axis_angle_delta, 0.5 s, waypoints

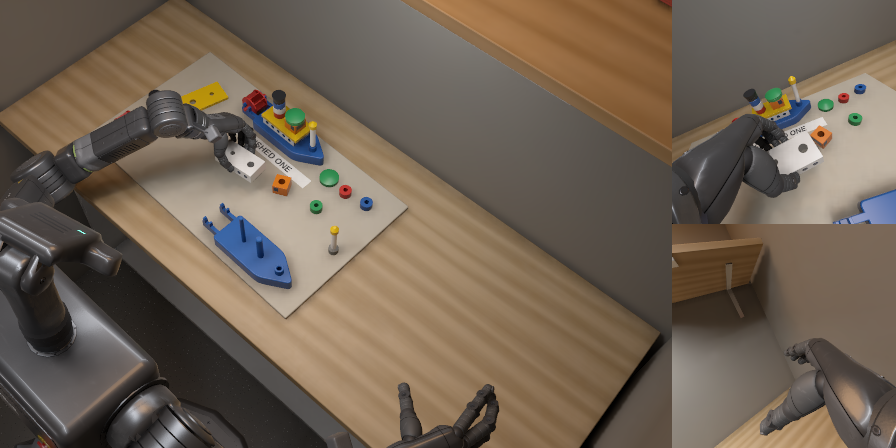R 328 -472 405, 86 38 -33, 49 -80 34, 96, tips 15 -12 123, 21 106 124, 4 106 125, -13 107 122, -28 104 102. L 562 204 97, 2 -29 -96, -100 -5 -1, 45, tips 16 -17 124, 21 -77 125, 4 -76 125, -13 -76 121, -28 -75 109. Base. Camera -60 -574 1405, 41 33 -85, 67 -74 3

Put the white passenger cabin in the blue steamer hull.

right position: 0.0 -0.1 0.0
left position: -8.7 -11.1 6.5; rotation: 0.02 0.10 -0.99 3.3; gripper: 3.1; thumb: 0.0 -2.1 -0.4; index: 0.0 1.2 -0.2; middle: 0.0 0.7 -0.1; ring: 0.0 0.2 0.0; little: 0.0 0.1 0.0
base: 0.0 0.0 0.0
